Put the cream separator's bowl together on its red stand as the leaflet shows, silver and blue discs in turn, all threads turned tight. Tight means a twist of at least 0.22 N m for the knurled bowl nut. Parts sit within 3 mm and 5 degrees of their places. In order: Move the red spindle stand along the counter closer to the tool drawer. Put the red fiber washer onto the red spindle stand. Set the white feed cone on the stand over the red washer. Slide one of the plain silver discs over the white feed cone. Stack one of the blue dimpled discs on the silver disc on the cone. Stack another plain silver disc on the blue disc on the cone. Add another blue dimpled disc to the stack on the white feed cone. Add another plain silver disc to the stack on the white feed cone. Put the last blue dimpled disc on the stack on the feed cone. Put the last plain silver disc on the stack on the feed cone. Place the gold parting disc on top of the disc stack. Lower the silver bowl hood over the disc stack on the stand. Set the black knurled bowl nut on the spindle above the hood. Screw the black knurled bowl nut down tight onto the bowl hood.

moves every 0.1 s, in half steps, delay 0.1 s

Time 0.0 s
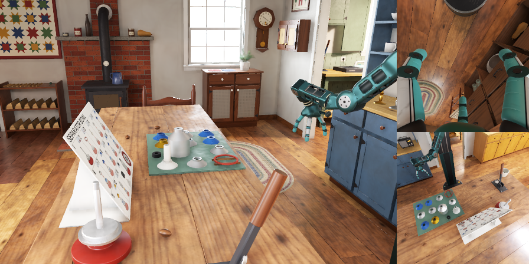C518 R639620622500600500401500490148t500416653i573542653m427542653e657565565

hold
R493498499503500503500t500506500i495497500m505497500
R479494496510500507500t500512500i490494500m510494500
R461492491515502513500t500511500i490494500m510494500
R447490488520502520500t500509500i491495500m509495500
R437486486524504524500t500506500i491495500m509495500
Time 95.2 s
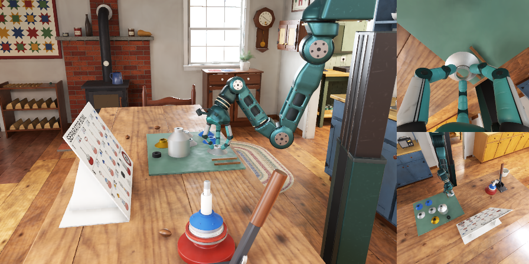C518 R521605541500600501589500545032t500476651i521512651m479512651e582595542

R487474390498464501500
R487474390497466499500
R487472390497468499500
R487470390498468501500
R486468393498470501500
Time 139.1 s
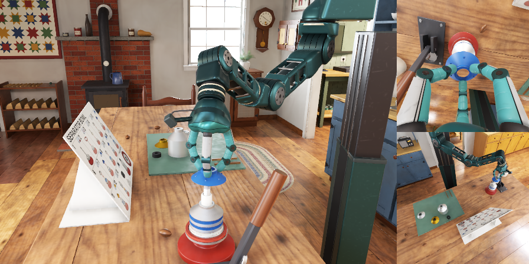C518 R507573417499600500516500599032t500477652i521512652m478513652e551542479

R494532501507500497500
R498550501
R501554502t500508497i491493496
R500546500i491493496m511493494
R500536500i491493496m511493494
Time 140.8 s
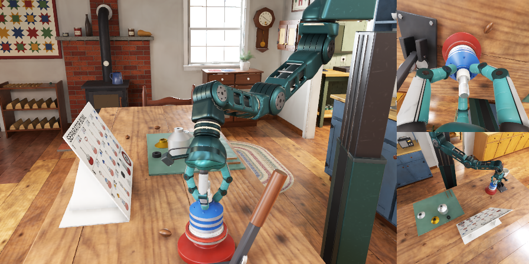C518 R506593417502600504516496599032t500477652i521512652m478512652e552546480

Rt500499500i501501500m499501500
Rt500498500i502501500m498501500
Rt500498500i502501500m498501500
Rt500493500i505503500m495503500
Rt500488500i510506500m490506500
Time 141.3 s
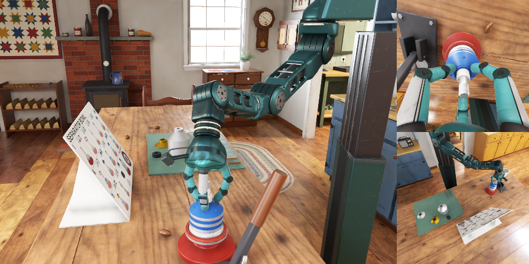C518 R506593417502600504516496599037t500474652i523514652m476514652e552546480

Rt500484500i514508500m486508500
Rt500486500i513507500m488507500
Rt500491500
hold
hold
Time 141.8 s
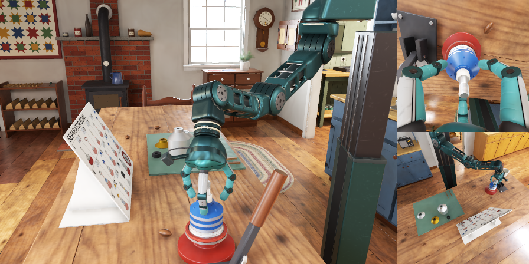C518 R506593417502600504516496599072t500455652i539522652m461522652e552546480

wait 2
R500498500
R500494500
R500476500
R499454503
R497432512500502500500
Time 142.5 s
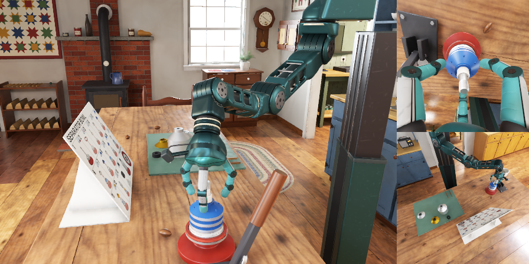C518 R506590417502600504516496599075t500454652i540523652m460523652e552545480

R492424527500504500500
R484444564500510500500
R475474596499516498500
R471496613499520498500
R468500617500520500500
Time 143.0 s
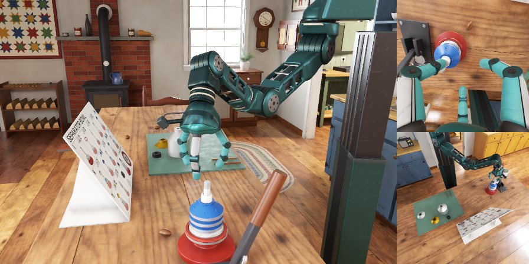C518 R502577432502600502525497597075t500454652i540523652m460523652e549549485

R470506616502522499500
R471508613502522499500
R472510615502524499500
R471510613502524499500
R470512616502524499500
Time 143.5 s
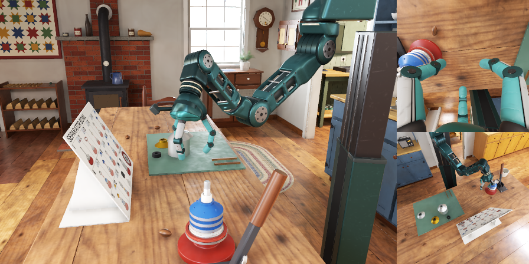C518 R494578462502600502544498590075t500454652i540523652m460523652e545561501

R470510616502524499500
R472510615500526500500
R476510613500526500500
R478512614502526499500
R480512614502526499500
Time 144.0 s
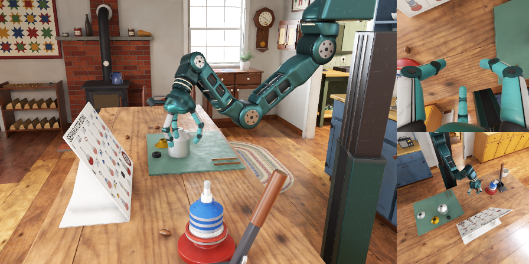C518 R488581489502600501562498579075t500454652i540523652m460523652e543568518

R481510615500526500500
R483510615500526500500
R485510616501528502500
R490510616503528501500
R492510615502528499500
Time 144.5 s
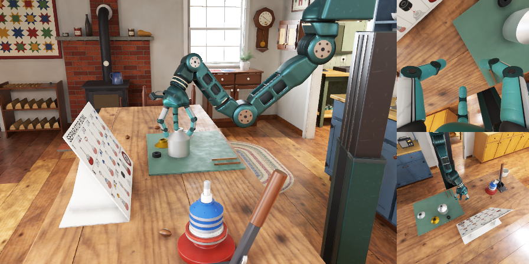C518 R483584523502600500580498559075t500454652i540523652m460523652e543571534

R492510615500528500500
R492510617501528502500
R496510615501526502500
R499510616502526499500
R501510616502526499500
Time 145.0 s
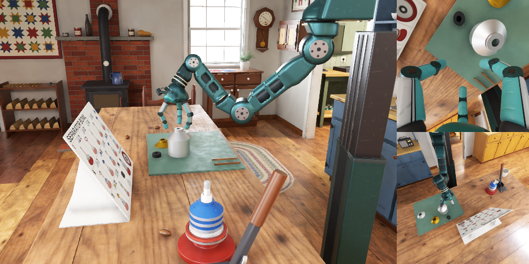C518 R481586550502600500592498540075t500454652i540523652m460523652e545572549

R503510617501526502500
R505510616501526502500
R507510615501526502500
R507512615503526501500
R508516617502524499500
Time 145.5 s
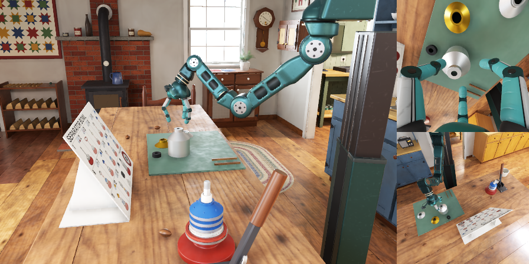C518 R482590584501600499599499515075t500454652i540523652m460523652e547571564

R507518615502522499500
R508522612501522502500
R508526612501522502500
R507536610501520502500
R506546604503518501500
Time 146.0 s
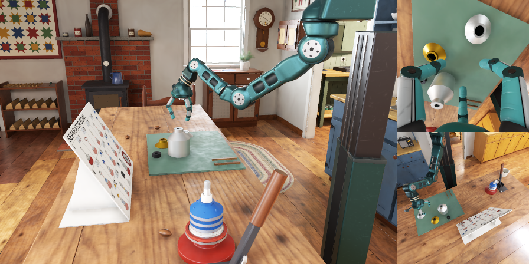C518 R484595614502600499600498494075t500454652i540523652m460523652e550565577

R505558592503516501500
R504566573503514503500
R502564545
R500554520501504502500
R500532504
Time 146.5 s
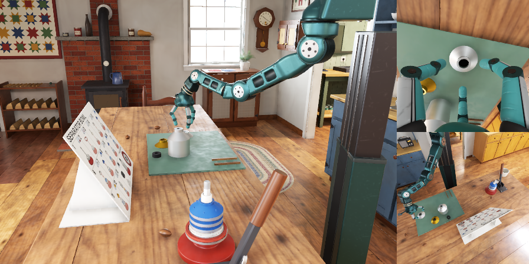C518 R486611633501600499598499483075t500454652i540523652m460523652e551559587

R500512500
hold
hold
hold
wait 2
R500518500t500505500i495497500m504497500
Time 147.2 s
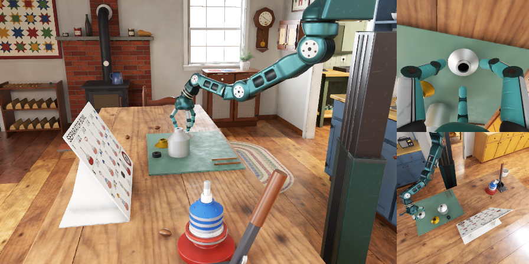C518 R486614634501600500598499482075t500454652i540523652m460523652e552559587

R503534501503500501500t500511500i491495500m509495500
R503534501t500512500i490494500m510494500
R500522500t500512500i490494500m510494500
R500512500t500512500i490494500m510494500
Rt500511500i490494500m510494500
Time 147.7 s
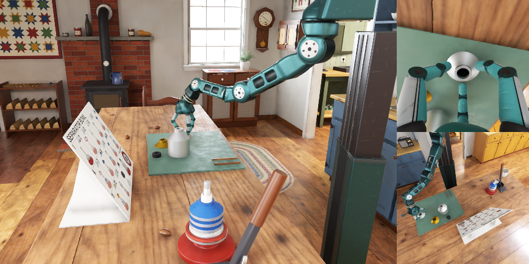C518 R486619634500600501598500482055t500465652i531518652m469518652e552560586

R500500500t500502499i497499499m503498499
Rt500504498i494497498m506496498
hold
Rt500505499i494497498m506497498
R500498500
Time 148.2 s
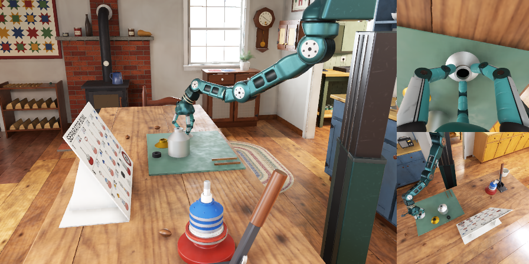C518 R486620634500600501598500482035t500475651i523513652m477513652e552560586

R499480498
R499458494500498500500
R499430483500496500500t500505498i494496497m505497498
R499414468500494500500t500506498i493496497m506496498
R496408447500492500500i492495496m507496497
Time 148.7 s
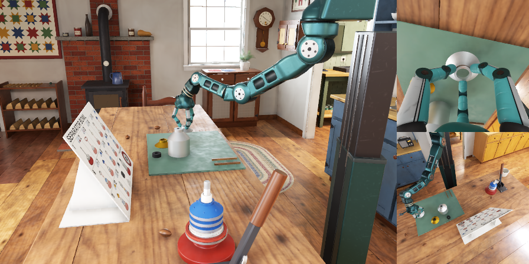C518 R486610632500600501599500484033t500476652i522513651m478512651e552561585

R495414428499488498500t500507497i491494496m508495496
R494426413499486498500t500508497i490494496m509495496
R491438401499482498500
R493450394497480499500
R493460390497478499500
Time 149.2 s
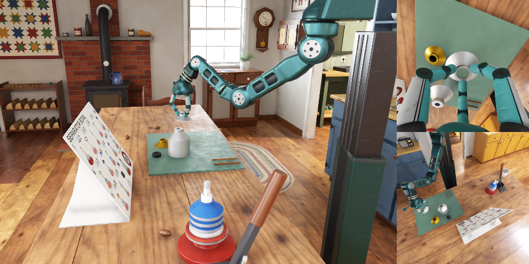C518 R484591614499600501600501494032t500476651i522512651m479512651e550565578

R494470387499478498500
R491474386499478498500
R491480384499476498500
R492486383497474499500
R494488382497474499500
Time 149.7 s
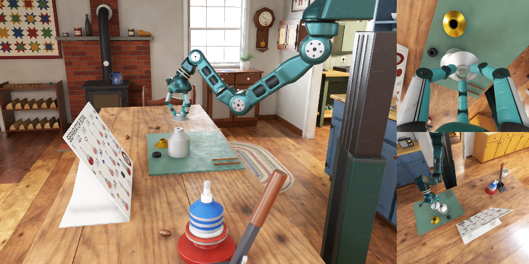C518 R482583581500600501599500517032t500476651i522512651m479512651e546568565

R495488384499474498500
R498488385500474500500
R499490384500474500500
R501490384497474499500
R502488385497474499500i491494496m508495497
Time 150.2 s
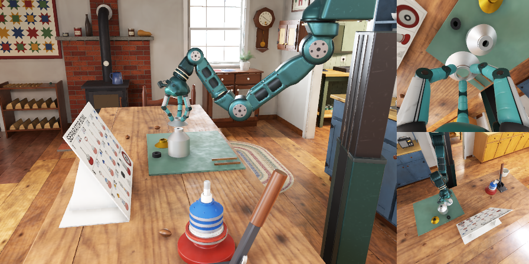C518 R481580551500600501592500540032t500476651i522512651m479512651e543570551

R505488387500474500500i491494497
R507488386500472500500i491493497
R510488384499472498500i491493497
R511488386497472499500i491493496
R513488385498474501500i491493496
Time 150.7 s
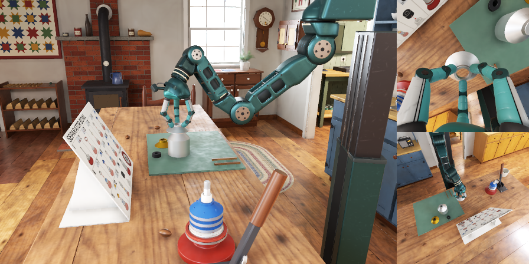C518 R483577520500600501579499561032t500476651i521512652m479512651e541569535

R515488386498474501500i492493496
R518488387500474500500i492493496m508495497
R521490388500474500500i492493496m508495497
R523490387500474500500i492493496m508495497
R523488387498474501500i492493496
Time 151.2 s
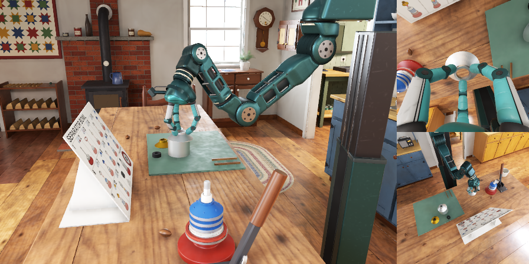C518 R488574490500600501562499578032t500476651i521512652m479512651e541566519

R525488388497474499500i492493496
R528488389497476499500i492493496
R530490389500476500500i492493496
R528490389500476500500i492493496m508495497
R528490389498478501500i492493496m508495497
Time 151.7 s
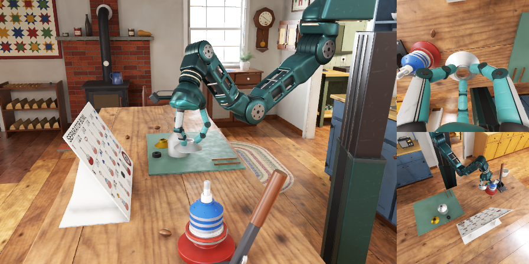C518 R495572461500600501543499590032t500476651i521512652m479512651e543560503

R530492389498478501500i492492496m508495497
R530494389498480501500i492492495m508495496
R529498391498480501500i492492495m507495496
R528502394498480501500i492492496m507494497
R525508404498484501500i492492496m507494497
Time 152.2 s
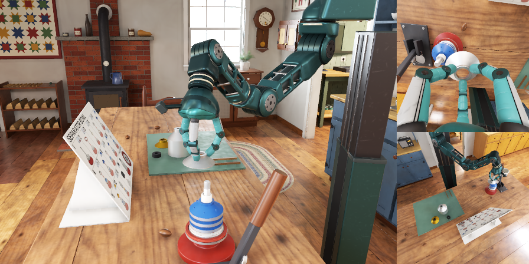C518 R502570431500600501525499597032t500476652i521512651m479512651e547549487

R518516427498488501500i492492496m507494497
R512522453498492501500i492492496m507494497
R506514478498496501500i492492496m507494497
Ri492492496m507494497
R498500501i492492496m507494497
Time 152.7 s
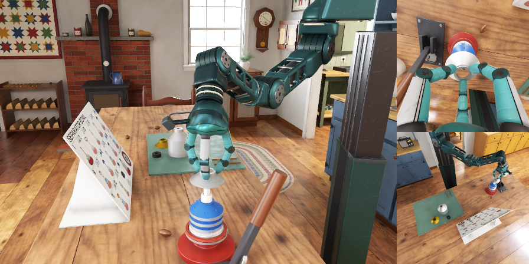C518 R506574417500600501516499599032t500476652i521512651m479512651e551541479

Ri492492496m507494497
Ri492492496m507494497
R500502500i492492496m507494497
R501516502i492492496m507494497
R499532503502500499500i492492496m507494497
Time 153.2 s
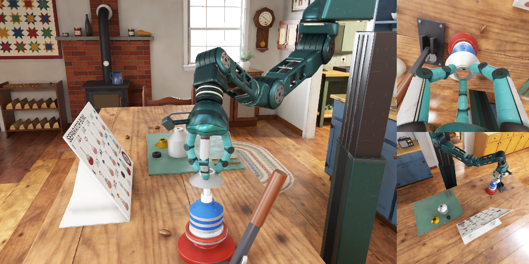C518 R506574417500600501516499599032t500476652i521512651m479512652e551541479

R499546503503500497500i493492496m507494497
R499548503i493492496m507494497
R499542503502500499500i493492496m507494497
R501532502i493492496m507494497
R500524500i493492496m507494497
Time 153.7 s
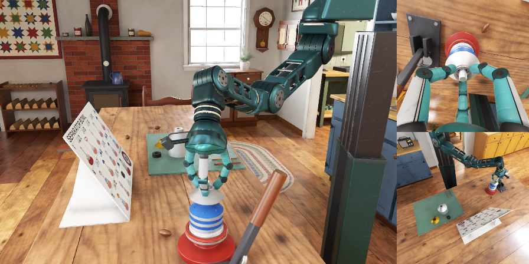C518 R506586417501600503516497599032t500476652i521512651m479512652e551545480

R500522500i493492496m507494497
R500520500i493492496m507494497
R501520502i493491496m507494497
R500514500i493491496m507494497
Ri493491496m507494497
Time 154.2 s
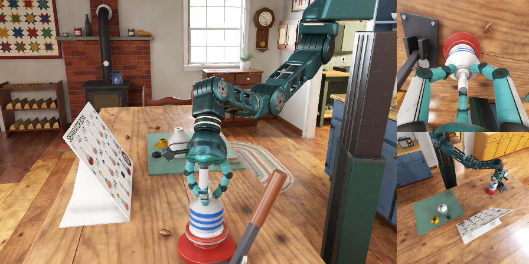C518 R506591418501600503516497599032t500476652i521512651m479512652e552547481

Rt500509496i493491496m507494496
Ri493491496m507494496
Rt500507497i495493497m505496497
Rt500502499i498498499m502498499
Rt500499500i501500500m500500501
Rt500499500i501501500m499501500
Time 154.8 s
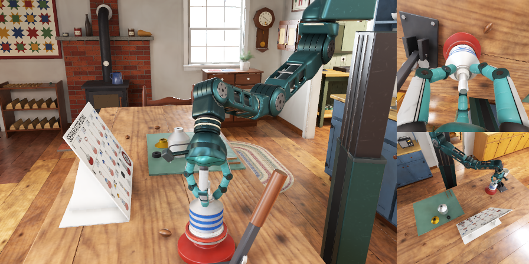C518 R506592417501600503516497599032t500476651i522513651m479512651e552547481

Rt500498500i502501500m498501500
Rt500498500i502501500m498501500
Rt500494500i505503500m495503500
Rt500488501i510506501m490506501
Rt500484501i514508501m486508501
Rt500486500i512507500m487507500
